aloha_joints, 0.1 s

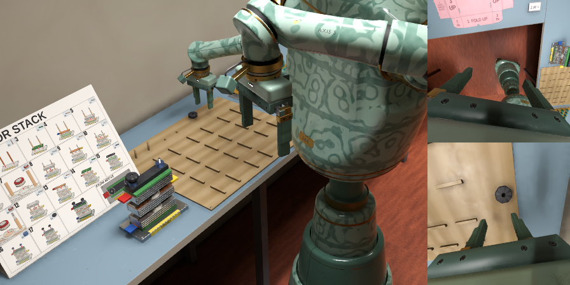R joints -25 45 42 56 79 -87 -51, 95 -711 48, 0 0 -100, 37 -93 0, 53. L joints 132 47 -110 99 158 -119 89, 427 254 527, 0 0 -100, 0 -100 0, 110. Torso joints 474. Base. Camera 880 987 1068, -36 -76 -54, -88 47 -8
[2.306, 0.820, -1.921, 1.724, 2.756, -2.071, 1.550, 1.00, -0.436, 0.782, 0.734, 0.983, 1.382, -1.526, -0.896, 0.48, 0.474, 0.000, 0.000, 0.000]

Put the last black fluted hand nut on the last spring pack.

[2.306, 0.820, -1.921, 1.723, 2.755, -2.071, 1.549, 1.00, -0.412, 0.791, 0.715, 0.970, 1.377, -1.527, -0.888, 0.48, 0.474, 0.000, 0.000, 0.000]
